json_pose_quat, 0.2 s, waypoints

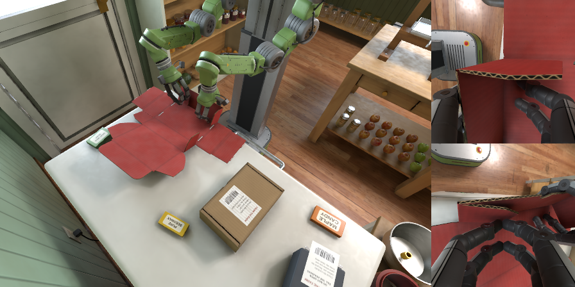R 498 -62 935, -1 50 -86, -1 86 50, 0, tips 18 -7 146, 18 6 146, -18 6 146, -18 -6 146. L 475 66 908, -3 0 -100, 100 1 -3, 36, tips 18 26 147, 18 -26 147, -18 -26 147, -18 26 147. Base. Camera 1011 468 1623, -49 -32 -81, -61 79 5
{"right": {"position": [0.498, -0.062, 0.935], "rotation": [0.004, 0.008, -0.965, -0.261], "gripper": 0.000, "thumb": [0.018, -0.007, 0.146], "index": [0.018, 0.006, 0.146], "middle": [-0.018, 0.006, 0.146], "ring": [-0.018, -0.006, 0.146]}, "left": {"position": [0.475, 0.066, 0.908], "rotation": [0.011, -0.704, -0.710, 0.012], "gripper": 0.036, "thumb": [0.018, 0.026, 0.147], "index": [0.018, -0.026, 0.147], "middle": [-0.018, -0.026, 0.147], "ring": [-0.018, 0.026, 0.147]}, "base": [0.000, 0.000, 0.000]}

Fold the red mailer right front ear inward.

{"right": {"position": [0.510, -0.070, 0.969], "rotation": [0.004, 0.009, -0.965, -0.261], "thumb": [0.018, -0.004, 0.145], "index": [0.018, 0.001, 0.145], "middle": [-0.018, 0.002, 0.145], "ring": [-0.018, -0.001, 0.144]}, "left": {"position": [0.472, 0.067, 0.897], "rotation": [0.023, -0.704, -0.710, 0.021], "gripper": 0.040, "thumb": [0.018, 0.030, 0.148], "index": [0.018, -0.026, 0.146], "ring": [-0.018, 0.036, 0.149]}}
